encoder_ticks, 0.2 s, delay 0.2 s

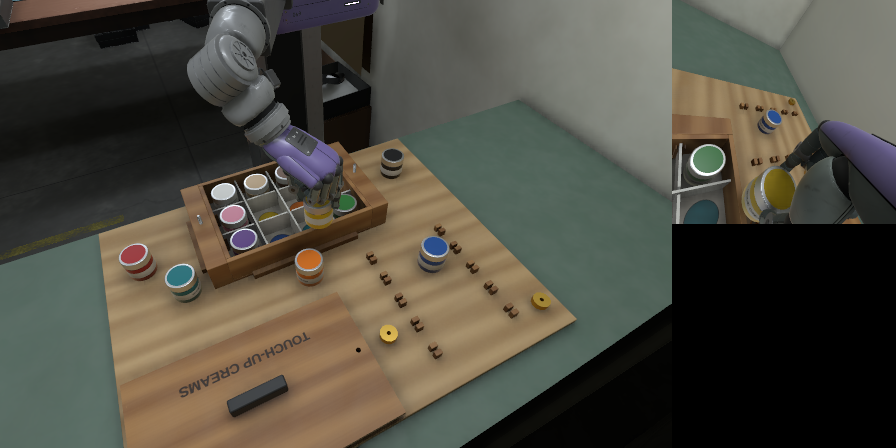R joints 30 85 146 37 -77 -80, 661 -225 950, 1 0 -100, 72 70 1, 21, tips 14 17 122, 15 74 123, 7 33 70, -8 28 64, -17 31 57. Torso joints 700. Base. Camera 1060 -397 1384, -59 30 -75, 45 89 0
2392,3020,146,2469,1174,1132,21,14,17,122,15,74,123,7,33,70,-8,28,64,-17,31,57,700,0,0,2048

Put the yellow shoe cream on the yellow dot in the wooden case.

2483,3013,103,2470,1123,1055,6,16,29,120,16,62,121,7,33,71,-8,28,63,-17,31,58,700,0,0,2048
